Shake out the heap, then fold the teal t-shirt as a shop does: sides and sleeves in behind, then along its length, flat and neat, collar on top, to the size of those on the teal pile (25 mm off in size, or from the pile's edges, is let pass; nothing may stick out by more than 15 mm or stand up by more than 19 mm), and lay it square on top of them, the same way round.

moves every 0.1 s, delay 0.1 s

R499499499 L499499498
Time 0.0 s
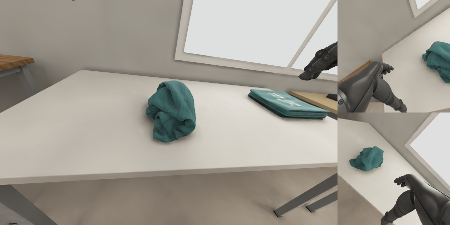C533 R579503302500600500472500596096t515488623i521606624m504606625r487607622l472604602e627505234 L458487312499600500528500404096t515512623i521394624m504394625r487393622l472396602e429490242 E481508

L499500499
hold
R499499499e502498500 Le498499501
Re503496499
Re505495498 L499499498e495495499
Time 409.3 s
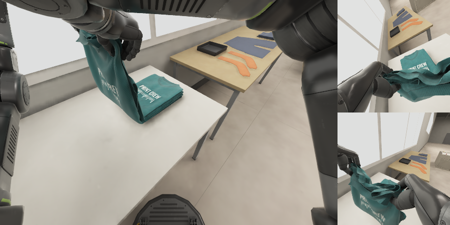C548 R466528335459582540553485583002t512540624i516556626m503557626r487550623l472551609e550502298 L429528372500600500450500414002t521463624i527445626m504447625r487453622l472451609e408538304 E500542

hold
hold
hold
hold
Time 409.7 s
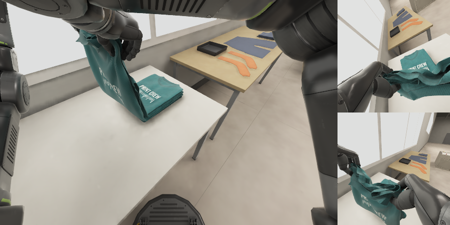C548 R466528335459582540553485583002t512540624i516556626m503557626r487550623l472551609e550502297 L429528372500600500450500414002t521463624i527445626m504447625r487453622l472451609e408538304 E500542

hold
hold
hold
hold
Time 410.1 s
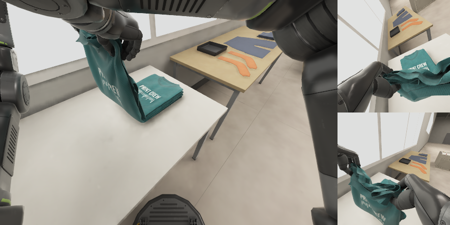C548 R466528335459582540553485583002t512540624i516556626m503557626r487550623l472551609e550502298 L429528372500600500450500414002t521463624i527445626m504447625r487453622l472451609e408538304 E500542

B503502500
B513508500
B524515500
B529519501
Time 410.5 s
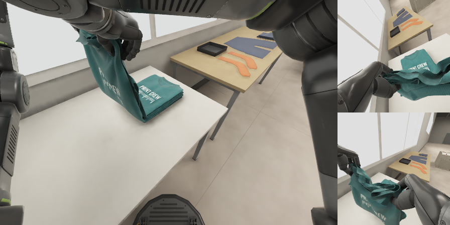C548 R466527335459582541553485583002t512540624i516556626m503557626r487550623l472551609e549502299 L429527372500600500450500414002t521463624i527445626m504447625r487453622l472451609e407538305 E500542

B524516501
hold
hold
hold
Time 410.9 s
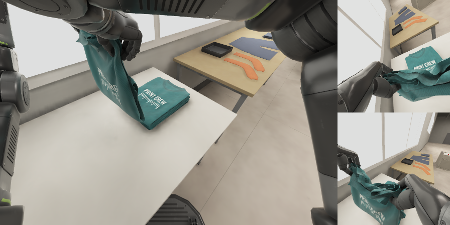C549 R466529334460583539553486584002t512540624i516556626m503557626r487550623l472551609e552502294 L429529371501600498450499414002t521463624i527445626m504447625r487453622l472451609e410537301 E500542

hold
hold
hold
hold
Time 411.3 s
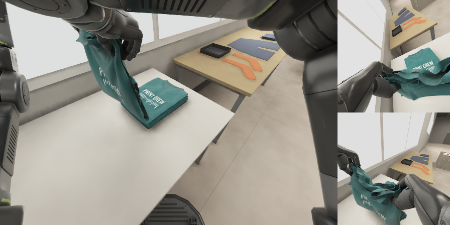C548 R466527335459582541553485583002t512540624i516556626m503557626r487550623l472551609e549502299 L429527372500600500450500414002t521463624i527445626m504447625r487453622l472451609e407538305 E500542

hold
hold
hold
hold
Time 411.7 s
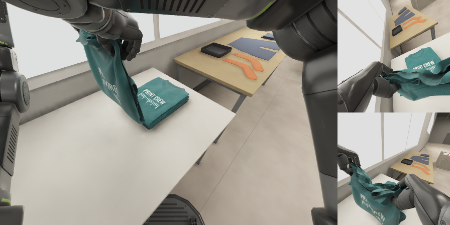C548 R466528334459582540553485583002t512540624i516556626m503557626r487550623l472551609e550502297 L429527371500600500450500414002t521463624i527445626m504447625r487453622l472451609e408538304 E500542

hold
hold
hold
hold
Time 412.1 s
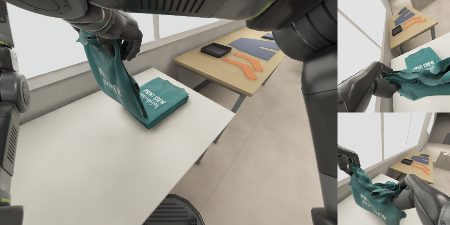C548 R466528335459582540553485583002t512540624i516556626m503557626r487550623l472551609e550502298 L429528372500600500450500414002t521463624i527445626m504448625r487453622l472451609e408538304 E500542

hold
hold
hold
hold
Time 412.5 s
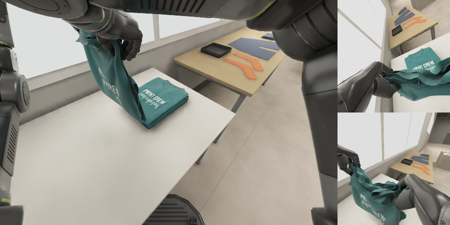C548 R466528335459582540553485583002t512540624i516556626m503557626r487550623l472551609e550502298 L429527372500600500450500414002t521463624i527445626m504448625r487453622l472451609e408538304 E500542

hold
hold
hold
hold
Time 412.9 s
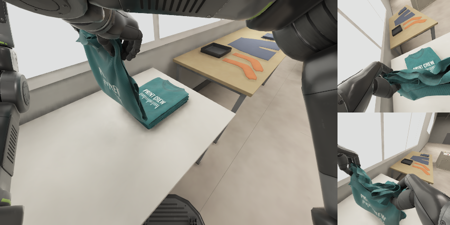C548 R466528335459582540553485583002t512540624i516556626m503557626r487550623l472551609e550502297 L429528372500600500450500414002t521463624i527445626m504448625r487453622l472451609e408538304 E500542

hold
hold
hold
R500501499 L501500499
R499503500500501500500e497496497 L500503500
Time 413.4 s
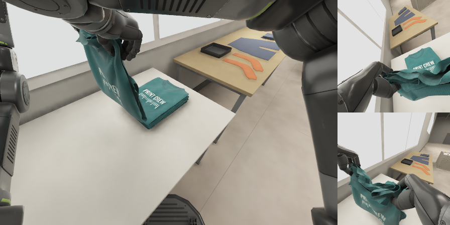C548 R466528335459582540553485583002t512540624i516556626m503557626r487550623l472551609e550502298 L429528372500600500450500414002t521463624i527445626m504448625r487453622l472451609e408538304 E500542

R498507502e497495496 L498507502
R498508503e497497497 L497509504
R497512505e496502501 L496511505
R497513506 L497513506
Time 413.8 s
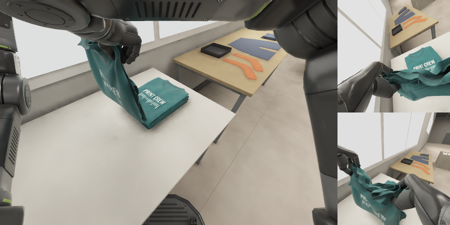C548 R465531336460582541554485583002t512540624i516556626m503557626r487550623l472551609e549501297 L428531373500600500450500414002t521463624i527445626m504448625r487453622l472451609e407540304 E500542

R498513506 L498513505
R499513505 L499513505
R500513504 L500513504
R501513503 L501512503
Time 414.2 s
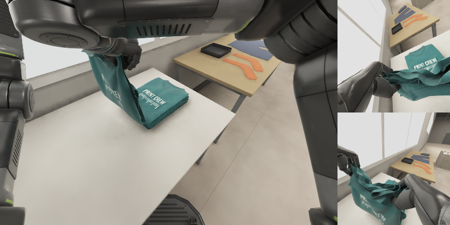C548 R463537339460582541554485583002t512540624i516556626m503557626r487550623l472551609e548503298 L427537376500600499450500414002t521463624i527445626m504448625r487453622l472451609e406543304 E500542

R503513503 L503512503
R505513503 L504512503
R506513504 L506513503
R507512505500500501500e506512508 L507513504500500501500
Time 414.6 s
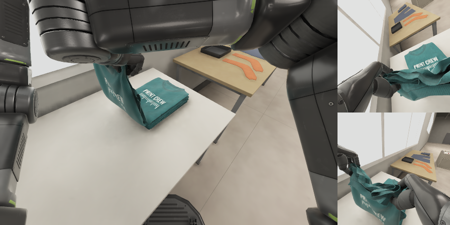C548 R464543341460582541554485583002t512540624i516556626m503557626r487550623l472551609e548506300 L427543378500600500450500414002t521463624i527445626m504448625r487453622l472451609e406547304 E500542

R508511506499500501500 L508512506
R509512506499500501500 L509511507499500501500
R510509507499500501500 L510509507499500501500
R511508507499500501500 L510507507499500502500
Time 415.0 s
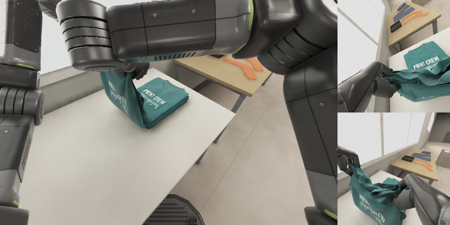C548 R467548343459582540554487583002t512540624i516556626m503557626r487550623l472551609e551510303 L430548380499600499450498414002t521463624i527445626m504448625r487453622l472451609e407550305 E500542

R511506508499500502500 L511506508499500502500
R511506509499500502500 L512505509499501502500
R512506510498500502500 L512506510499500502500
R512506510498500502500 L512506510498500502500
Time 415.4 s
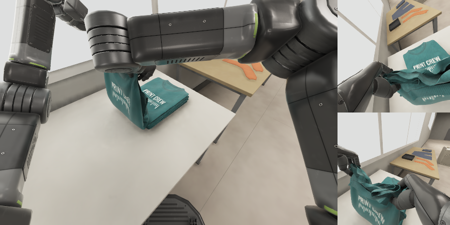C548 R471551347457582538554489583002t512540624i516556626m503557626r487550623l472551609e556513305 L434551384497600497449496414002t521463624i527446626m504448625r487453622l472451609e411549306 E500542

R512507509 L511506509
R511507508498500502500 L511506508499500501500
R511507508 L511507508499500502500
R511508508498500502500 L511508508498500502500
